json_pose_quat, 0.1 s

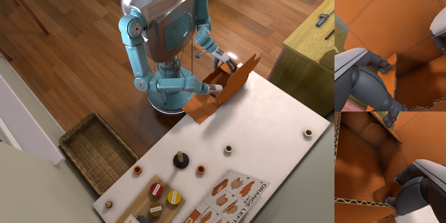R 523 -88 825, 26 11 -96, 60 76 25, 0, tips 12 42 122, 22 53 126, 4 53 125. L 450 46 886, 30 1 -95, -92 -26 -29, 96, tips 17 9 124, 23 -101 126, 4 -102 126. Base. Camera 863 -658 2021, -37 23 -90, 70 71 -11
{"right": {"position": [0.523, -0.088, 0.825], "rotation": [0.103, 0.334, 0.932, 0.096], "gripper": 0.000, "thumb": [0.012, 0.042, 0.122], "index": [0.022, 0.053, 0.126], "middle": [0.004, 0.053, 0.125]}, "left": {"position": [0.450, 0.046, 0.886], "rotation": [0.095, -0.786, 0.600, -0.118], "gripper": 0.096, "thumb": [0.017, 0.009, 0.124], "index": [0.023, -0.101, 0.126], "middle": [0.004, -0.102, 0.126]}, "base": [0.000, 0.000, 0.000]}

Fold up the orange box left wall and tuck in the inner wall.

{"right": {"position": [0.517, -0.085, 0.799], "rotation": [0.081, 0.331, 0.936, 0.085], "gripper": 0.001, "thumb": [0.019, 0.069, 0.110], "index": [0.019, 0.031, 0.115], "middle": [0.005, 0.042, 0.120]}, "left": {"position": [0.456, 0.044, 0.876], "rotation": [0.072, -0.762, 0.640, -0.063], "gripper": 0.082, "thumb": [0.019, 0.007, 0.125], "index": [0.024, -0.099, 0.126]}}
